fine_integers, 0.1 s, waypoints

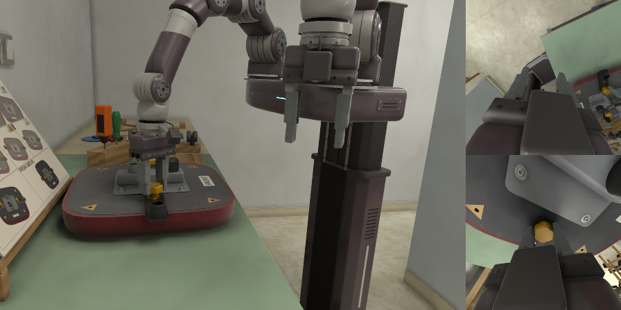R 458 39 893, 0 0 -100, -88 -48 0, 39. L 298 405 1073, 0 0 -100, 70 -71 0, 58. Base. Camera 606 806 1156, -40 -89 -23, -92 40 4
45819,3854,89250,26977,-16087,-11,3859,29786,40469,107281,-29008,-11954,-32,5777,0,0,0

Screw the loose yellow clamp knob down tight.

45714,3898,89291,27081,-15933,-22,4961,29766,40488,107283,-28969,-12100,-34,5777,10,-12,2
